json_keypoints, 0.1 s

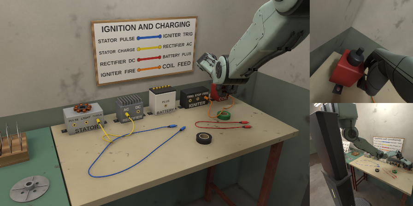R 661 -440 36, 3 -18 -98, -24 -96 16, 0, tips 20 44 128, 25 67 131, 8 54 75, -13 52 68. Base. Camera -225 502 562, 79 -45 -42, -49 -87 1
{"arm": {"points": [656.9, -418.5, 154.2, 663.1, -430.1, 34.5, 658.4, -449.2, 37.8], "thumb": [20.1, 43.8, 127.6], "index": [24.6, 66.5, 130.8], "middle": [8.5, 53.7, 75.4], "ring": [-13.3, 51.8, 67.8]}, "base": [0.0, 0.0, 0.000]}

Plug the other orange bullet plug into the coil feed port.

{"arm": {"points": [663.0, -418.4, 154.1, 669.5, -430.0, 34.4, 664.8, -449.2, 37.7], "thumb": [26.7, 67.4, 114.4], "index": [30.6, 43.0, 113.7], "middle": [8.5, 53.6, 76.0], "ring": [-13.2, 51.2, 68.0]}}
